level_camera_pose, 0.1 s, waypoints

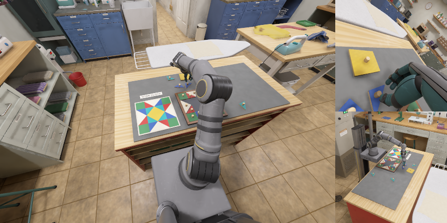R 143 511 637, 1 100 2, 79 -2 62, 21, tips 13 23 105, 18 56 106, 3 56 105. Base. Head -14 54. Camera 574, 0 81 58, 100 0 0
R536628409501600502579498562021t500500500i500500500m500500500 B500500500 E500500

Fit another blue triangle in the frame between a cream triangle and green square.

R536628410501600502578498562021i500501500m500501500 B500501500 E498497
